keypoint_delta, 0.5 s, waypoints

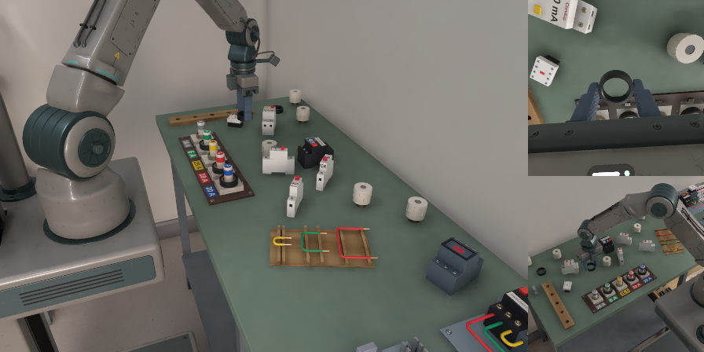R -56 480 1133, 0 100 1, 36 1 -93, 44. Base. Camera 1378, 0 52 85, 100 0 0

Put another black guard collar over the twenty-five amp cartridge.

R431486394503500490496500508
